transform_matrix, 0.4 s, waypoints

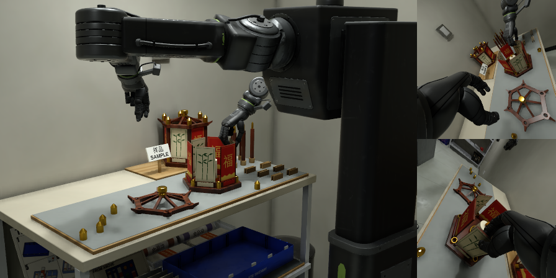R 502 -84 144, -2 0 -100, 30 95 0, 8, tips 14 31 102, 17 52 104, 5 52 102, -8 34 55, -18 33 50. L 450 275 285, 0 0 -100, -76 65 0, 43, tips 12 -11 104, 20 -67 105, 6 -67 105, -8 -34 55, -18 -33 50. Base. Camera -704 883 507, 79 -57 -22, -58 -81 0
right matrix: -0.954 0.300 -0.016 0.502 0.300 0.954 0.002 -0.084 0.016 -0.003 -1.000 0.144; gripper: 0.008; thumb: 0.014 0.031 0.102; index: 0.017 0.052 0.104; middle: 0.005 0.052 0.102; ring: -0.008 0.034 0.055; little: -0.018 0.033 0.050
left matrix: -0.654 -0.757 0.002 0.450 -0.757 0.654 -0.005 0.275 0.003 -0.004 -1.000 0.285; gripper: 0.043; thumb: 0.012 -0.011 0.104; index: 0.020 -0.067 0.105; middle: 0.006 -0.067 0.105; ring: -0.008 -0.034 0.055; little: -0.018 -0.033 0.050
base: 0.000 0.000 0.000

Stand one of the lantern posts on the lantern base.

right matrix: -0.954 0.300 -0.024 0.502 0.300 0.954 0.004 -0.084 0.024 -0.003 -1.000 0.145; gripper: 0.020; thumb: 0.011 0.024 0.104; index: 0.017 0.056 0.105; middle: 0.004 0.057 0.104; ring: -0.008 0.034 0.056; little: -0.018 0.032 0.050
left matrix: -0.654 -0.757 0.002 0.450 -0.757 0.654 -0.004 0.275 0.002 -0.004 -1.000 0.285; thumb: 0.013 -0.012 0.104
